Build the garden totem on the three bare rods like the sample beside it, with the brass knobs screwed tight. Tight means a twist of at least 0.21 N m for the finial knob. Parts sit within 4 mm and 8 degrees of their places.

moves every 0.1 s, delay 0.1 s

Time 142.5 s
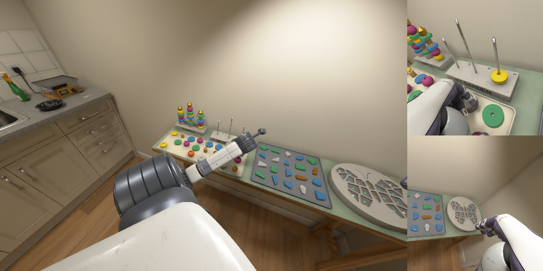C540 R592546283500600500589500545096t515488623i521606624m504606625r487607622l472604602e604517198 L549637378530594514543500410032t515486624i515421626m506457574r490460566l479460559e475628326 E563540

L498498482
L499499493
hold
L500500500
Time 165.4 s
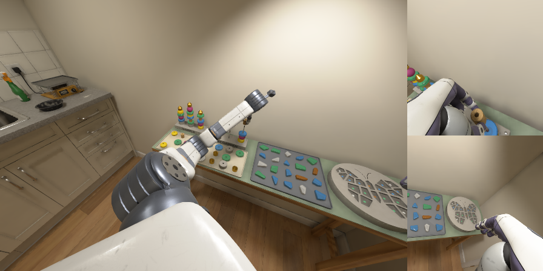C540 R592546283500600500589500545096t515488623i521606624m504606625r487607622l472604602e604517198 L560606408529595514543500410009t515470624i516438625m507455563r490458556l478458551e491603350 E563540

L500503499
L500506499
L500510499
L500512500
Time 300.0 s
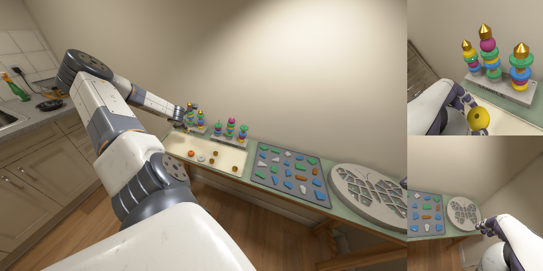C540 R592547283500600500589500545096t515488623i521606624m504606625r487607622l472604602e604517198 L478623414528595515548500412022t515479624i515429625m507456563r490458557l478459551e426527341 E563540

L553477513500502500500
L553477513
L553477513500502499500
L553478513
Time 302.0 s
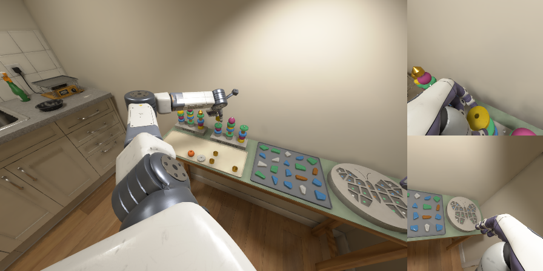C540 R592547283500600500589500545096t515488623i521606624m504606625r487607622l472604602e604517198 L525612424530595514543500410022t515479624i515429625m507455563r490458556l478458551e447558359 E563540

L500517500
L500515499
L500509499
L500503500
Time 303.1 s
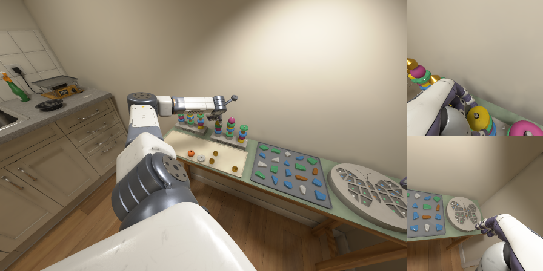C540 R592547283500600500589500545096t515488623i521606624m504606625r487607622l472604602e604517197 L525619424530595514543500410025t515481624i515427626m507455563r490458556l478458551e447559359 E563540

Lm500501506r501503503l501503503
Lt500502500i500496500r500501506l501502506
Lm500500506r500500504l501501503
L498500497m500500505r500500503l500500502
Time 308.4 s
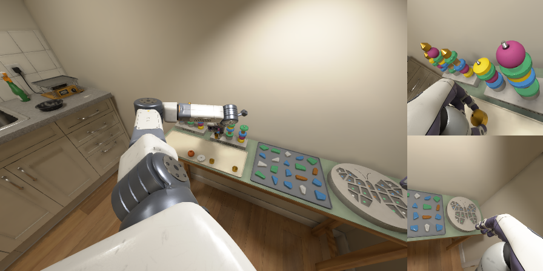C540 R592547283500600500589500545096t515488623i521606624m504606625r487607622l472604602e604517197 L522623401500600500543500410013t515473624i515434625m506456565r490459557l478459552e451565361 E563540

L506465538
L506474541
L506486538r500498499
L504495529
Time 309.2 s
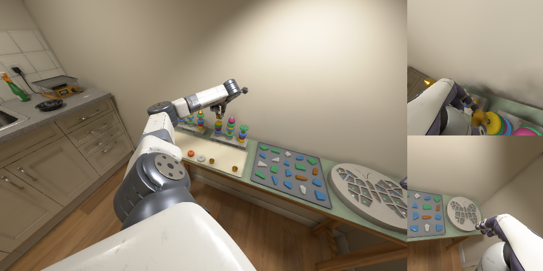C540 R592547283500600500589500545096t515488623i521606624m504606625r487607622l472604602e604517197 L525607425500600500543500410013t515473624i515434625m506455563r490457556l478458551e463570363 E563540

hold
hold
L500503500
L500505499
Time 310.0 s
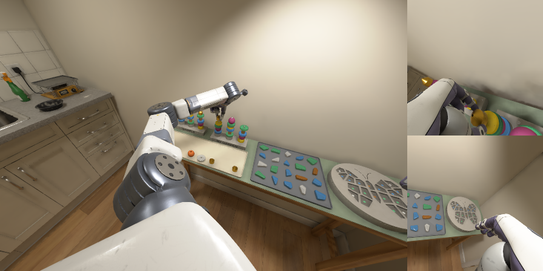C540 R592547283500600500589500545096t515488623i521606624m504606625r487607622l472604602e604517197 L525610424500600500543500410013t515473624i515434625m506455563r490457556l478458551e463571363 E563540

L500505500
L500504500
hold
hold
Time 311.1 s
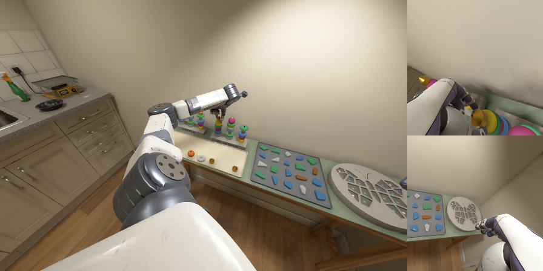C540 R592547283500600500589500545096t515488623i521606624m504606625r487607622l472604602e604517197 L525612425500600500543500410020t515477624i515430625m506455565r490458558l478460553e463571363 E563540

Lt500499500i500502500r500500501
Lt501493499i501507499m500500502r500500501
Lt501486498i501514498l500500501
Lt501483497i502517497r500500501
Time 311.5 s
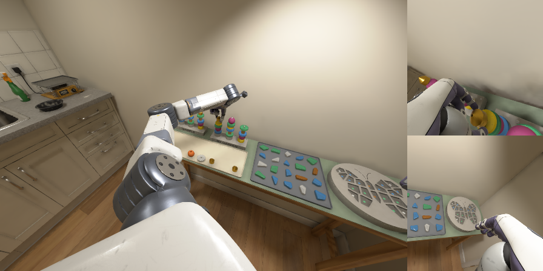C540 R592547283500600500589500545096t515488623i521606624m504606625r487607622l472604602e604517198 L525612425500600500543500410018t515476624i515432625m506455567r490458560l479460555e462571363 E563540

Lt497485497i502515497
Lt497485497i503515496m500500501
Lt497484496i504515495
Lt497483496i504515495
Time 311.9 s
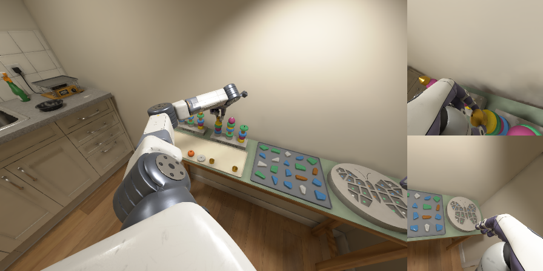C540 R592547283500600500589500545096t515488623i521606624m504606625r487607622l472604602e604517198 L525612425500600500543500410013t514473624i516435626m506455568r490458561l478460556e462571363 E563540

Lt497482496i504515495
Lt498481496i503516495r500500501
Lt499481497i502516495
Lt501481497i500517495l500500501
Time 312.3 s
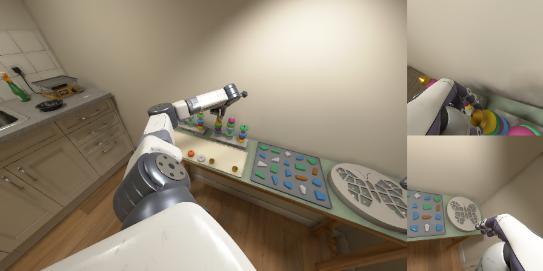C540 R592547283500600500589500545096t515488623i521606624m504606625r487607622l472604602e604517198 L525612425500600500543500410010t507472624i523437626m506455569r490458561l478460556e462571363 E563540

Lt503481497
Lt496497500i503502500
Lt495500500i505499500
Lt496502500i505498500
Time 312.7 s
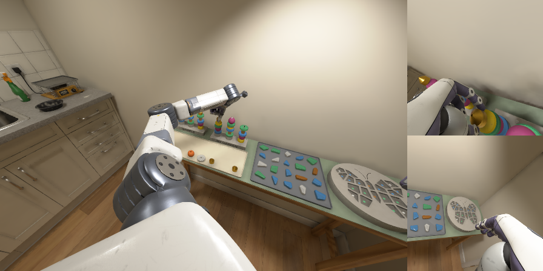C540 R592547283500600500589500545096t515488623i521606624m504606625r487607622l472604602e603517198 L526612425500600500543500410005t501468624i528440626m506455569r490458562l478460557e462571363 E563540

Lt501504500i500495500
Lt508507500i492492500
Lt515508500i486492500
Lt515506500i486495500
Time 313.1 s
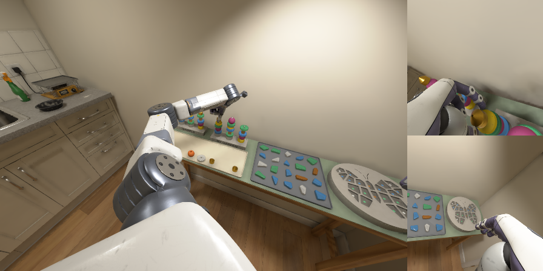C540 R592547283500600500589500545096t515488623i521606624m504606625r487607622l472604602e604517198 L525612425500600500543500410011t501472625i529435626m506455569r490458562l478460557e463571363 E563540

Lt510500499i491502499
Lt504490498i497510498m500500501
Lt502484497i501516497
Lt498484496i502516496
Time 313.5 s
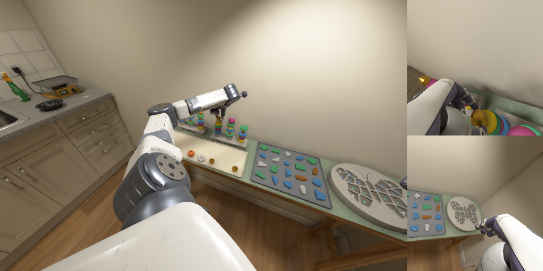C540 R592547283500600500589500545096t515488623i521606624m504606625r487607622l472604602e604517198 L525612425500600500543500410015t515475624i516434625m506455569r490458562l478460557e462571363 E563540

hold
Lt497484496i503515496
Lt497484496i504515495
Lt497483496i504515495
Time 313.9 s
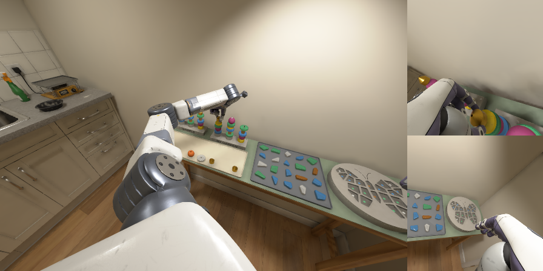C540 R592547283500600500589500545096t515488623i521606624m504606625r487607622l472604602e604517197 L525612425500600500543500410013t513473624i516435625m506455570r490458562l478460557e462571363 E563540

Lt498482496i504516495
Lt499481497
Lt501481497i502516495
Lt502481497i499516495
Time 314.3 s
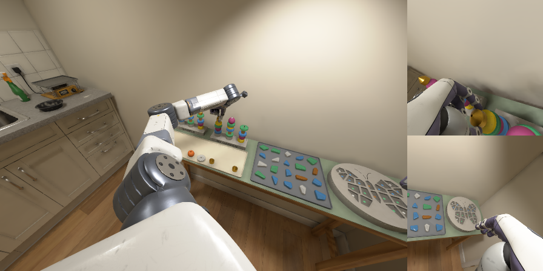C540 R592547283500600500589500545096t515488623i521606624m504606625r487607622l472604602e604517198 L525612425500600500543500410009t505471624i524438625m506455570r490458562l478460557e462571363 E563540

Lt496496500i504503500
Lt496500500i504500500
Lt496501500i505498500
Lt499503500i501496500
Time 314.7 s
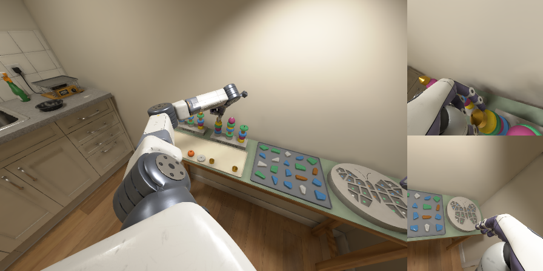C540 R592547283500600500589500545096t515488623i521606624m504606625r487607622l472604602e604517198 L525612425500600500543500410005t499468624i530440625m506455570r490458562l478460557e462571363 E563540

Lt505506500i495493500
Lt512508500i488492500
Lt515507500i485494500
Lt512502499i489499500
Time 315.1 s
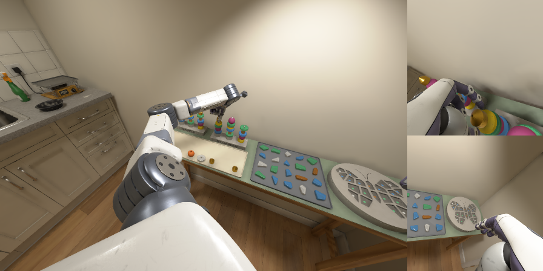C540 R592547283500600500589500545096t515488623i521606624m504606625r487607622l472604602e604517198 L525612425500600500543500410014t504473624i526433625m506455570r490458562l478460557e462571363 E563540

Lt507494499i495507499
Lt503486497i500514497
Lt502483496i502516496
Lt498484496i502515496
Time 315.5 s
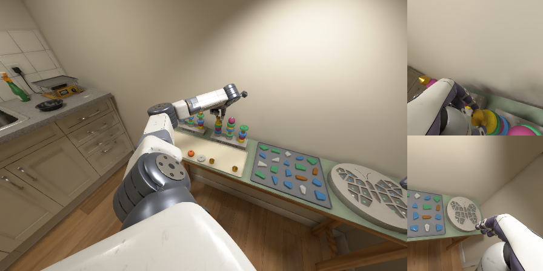C540 R592547283500600500589500545096t515488623i521606624m504606625r487607622l472604602e604517198 L525612425500600500543500410014t515474624i516435625m506455570r490458562l478460557e462571363 E563540

Li503515496
Lt497484497i503515496
Lt498483496i504515495
Lt498482496i504516495
Lt498481496
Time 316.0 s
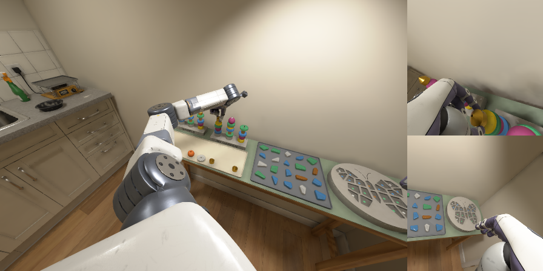C540 R592547283500600500589500545096t515488623i521606624m504606625r487607622l472604602e604517198 L525612425500600500543500410013t510473624i519436625m506455570r490458562l478460557e462571363 E563540

Lt499481497i501517495
Lt502481497i500517495
Lt504482498
Lt497498500i504501500
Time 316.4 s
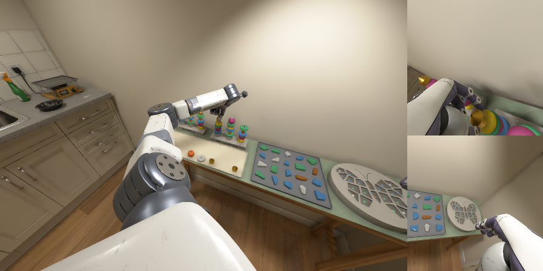C540 R592547283500600500589500545096t515488623i521606624m504606625r487607622l472604602e603517198 L525612425500600500543500410006t502469624i527440625m506455570r490458562l478460557e462571363 E563540

Lt496502500i504497500
Lt497503500i503496500
Lt502506500i498494500
Lt510508500i491492500
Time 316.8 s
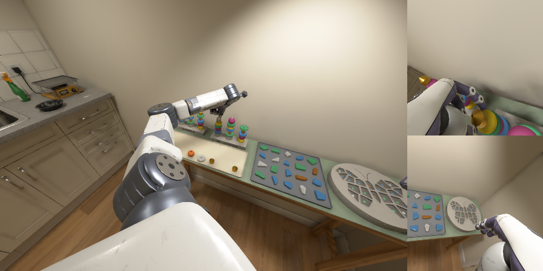C540 R592547283500600500589500545096t515488623i521606624m504606625r487607622l472604602e604517198 L525612425500600500543500410007t498469624i532439625m506455570r490458562l478460557e462571363 E563540

Lt515508500i485493500
Lt514504500i487497500
Lt508497499i492504499
Lt504489498i498512498
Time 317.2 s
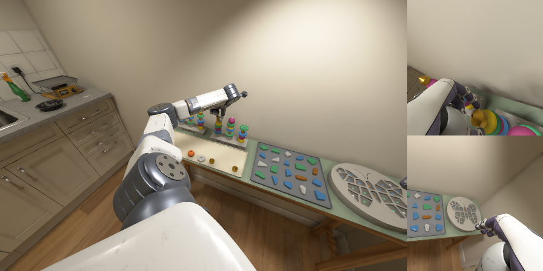C540 R592547283500600500589500545096t515488623i521606624m504606625r487607622l472604602e604517198 L525612425500600500543500410019t512477624i518430625m506455570r490458562l478460557e462571363 E563540

Lt502484497i501516497
Lt498484497i502515497
Li503515496
Lt498484496
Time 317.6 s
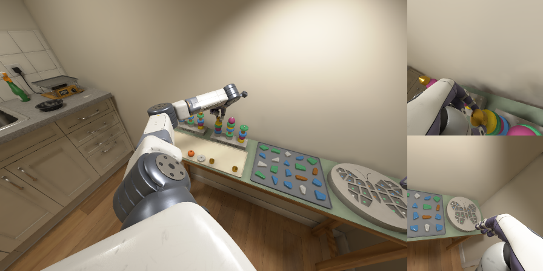C540 R592547283500600500589500545096t515488623i521606624m504606625r487607622l472604602e604517198 L525612425500600500543500410013t514473624i515435625m506455570r490458562l478460557e462571363 E563540

Lt498483496i504515495
Lt497482496i504516495
Li504516495
Lt499481496i503517495
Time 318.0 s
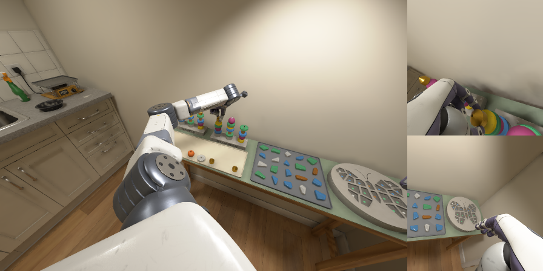C540 R592547283500600500589500545096t515488623i521606624m504606625r487607622l472604602e604517198 L525612425500600500543500410012t510473624i520436625m506455570r490458562l478460557e462571363 E563540

Lt501481497
Lt502481497i499517495
Lt497497500i503502500
Lt495500500i504499500
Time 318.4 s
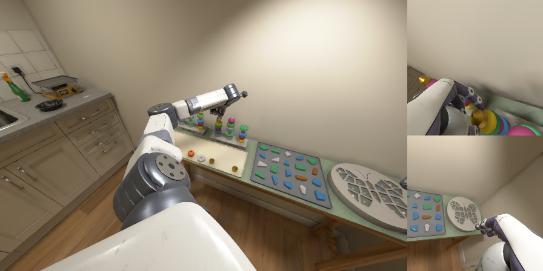C540 R592547283500600500589500545096t515488623i521606624m504606625r487607622l472604602e604517198 L525612425500600500543500410006t502468624i528440625m506455570r490458562l478460557e463571363 E563540

Lt496502500i504497500
L500501500t500504500i500496500
Lt507507500i494493500
Lt514508500i487492500
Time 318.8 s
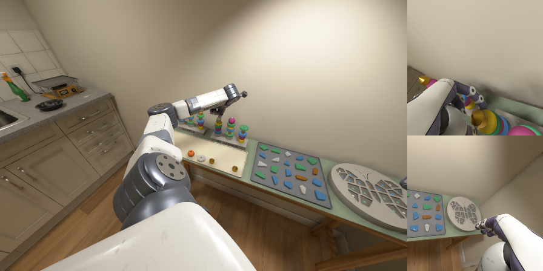C540 R592547283500600500589500545096t515488623i521606624m504606625r487607622l472604602e604517197 L525612425500600500543500410008t497469624i532438625m506455570r490458562l478460557e462571363 E563540

Lt515507500i485494500
Lt511501500i490500500
Lt505492499i496509499
Lt502484497i500516497
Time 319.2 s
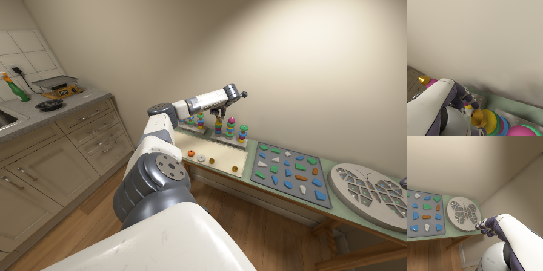C540 R592547283500600500589500545096t515488623i521606624m504606625r487607622l472604602e604517198 L525612425500600500543500410019t514477624i516430625m506455570r490458562l478460557e462571363 E563540

Lt502483496i502516496
Lt498485496
Lt497485496i503515495
Lt497484496i504515495
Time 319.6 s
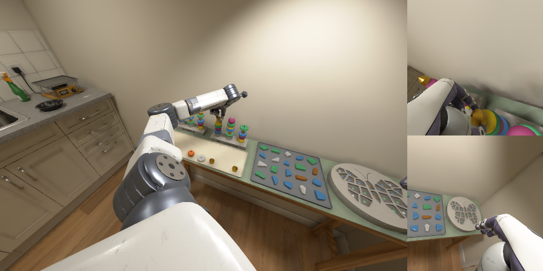C540 R592547283500600500589500545096t515488623i521606624m504606625r487607622l472604602e604517198 L525612424500600500543500410013t515473624i516435625m506455570r490458562l478460557e462571363 E563540

Lt497483496i505515495
Lt498482496i505516495
Lt499481497
Lt500481497i500516495
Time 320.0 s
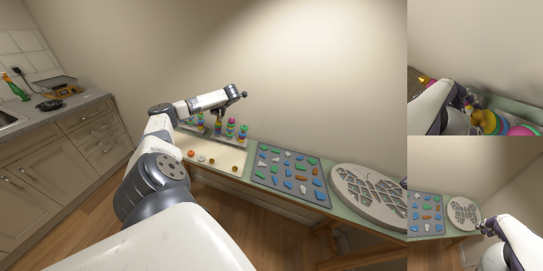C540 R592547283500600500589500545096t515488623i521606624m504606625r487607622l472604602e604517197 L525612424500600500543500410011t508472624i522437625m506455570r490458562l478460557e462571363 E563540

Li499516496
Lt504482497
Lt496499500i504500500
Lt495502500i505497500
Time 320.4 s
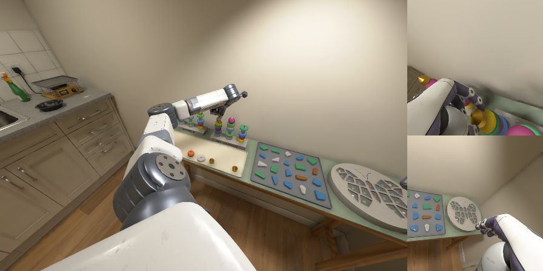C540 R592547283500600500589500545096t515488623i521606624m504606625r487607622l472604602e603517198 L525612424500600500543500410004t501467624i528441625m506455570r490458562l478460557e462571363 E563540

Lt497504500i503496500
Lt504506500i497493500
Lt511508500i489492500
Lt515507500i485493500
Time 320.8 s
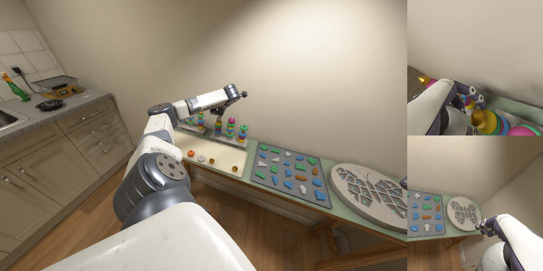C540 R592547283500600500589500545096t515488623i521606624m504606625r487607622l472604602e604517197 L525612425500600500543500410010t499471624i531437625m506455570r490458562l478460557e462571363 E563540

Lt513503500i488498500
Lt508496499i494505499
Lt504487498i499513498
Lt502483496i501517496
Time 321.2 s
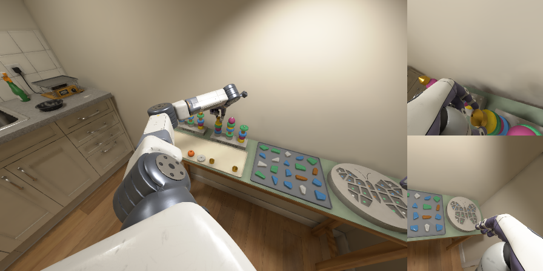C540 R592547283500600500589500545096t515488623i521606624m504606625r487607622l472604602e604517198 L525612425500600500543500410017t515476624i516432625m506455570r490458562l478460557e462571363 E563540

Lt498484496i502515496
Lt497485496i503515496
Lt497484496
Lt498483496i504515495
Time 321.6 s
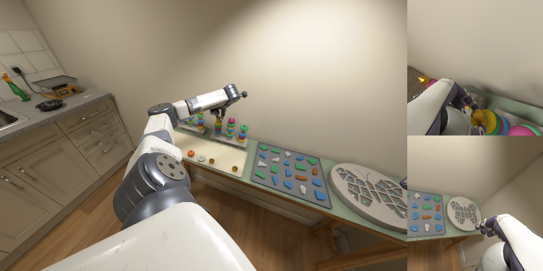C540 R592547283500600500589500545096t515488623i521606624m504606625r487607622l472604602e604517197 L525612425500600500543500410013t513473624i516435625m506455570r490458562l478460557e462571363 E563540

Lt498482496i504516495
Lt498481497
Lt500481497i502516495
Lt501481497i500517495
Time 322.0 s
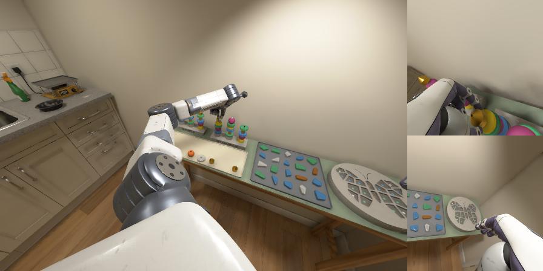C540 R592547283500600500589500545096t515488623i521606624m504606625r487607622l472604602e604517198 L526612425500600500543500410010t507471624i523437625m506455570r490458562l478460557e462571363 E563540

hold
Lt496498500i503502500
Lt496501500i505498500
Lt496502500i504497500
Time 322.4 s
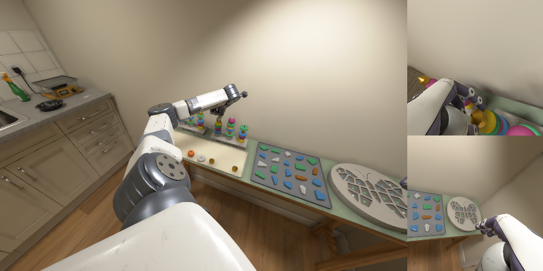C540 R592547283500600500589500545096t515488623i521606624m504606625r487607622l472604602e603517198 L526612425500600500543500410004t501467624i529441625m506455570r490458562l478460557e462571363 E563540

Lt501505500i500495500
Lt508508500i492493500
Lt514508500i486492500
Lt515506500i486495500
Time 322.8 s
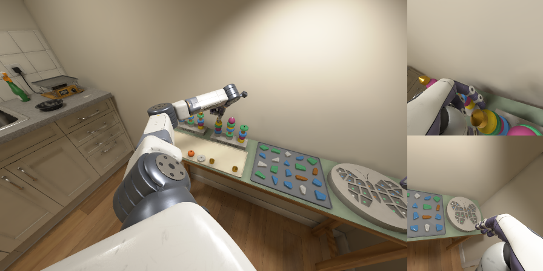C540 R592547283500600500589500545096t515488623i521606624m504606625r487607622l472604602e604517197 L525612425500600500543500410012t501472624i529435625m506455570r490458562l478460557e463571363 E563540

Lt510499499i491502499
Lt505490498i497510498
Lt502484497i501516497
Lt498484497i502516497
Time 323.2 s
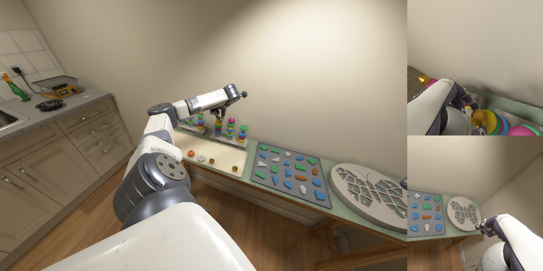C540 R592547283500600500589500545096t515488623i521606624m504606625r487607622l472604602e604517198 L525612425500600500543500410015t515475624i515434625m506455570r490458562l478460557e462571363 E563540

hold
Lt497484496i503515495
Li504515495
Lt497483496i505516495
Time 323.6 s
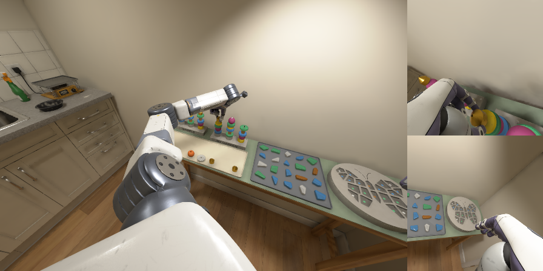C540 R592547283500600500589500545096t515488623i521606624m504606625r487607622l472604602e604517198 L525612425500600500543500410013t513473624i516435626m506455570r490458562l478460557e462571363 E563540

Lt497482496i504516495
Lt498481497i503517495
Lt500481497i501517495
Lt503481497i499517495
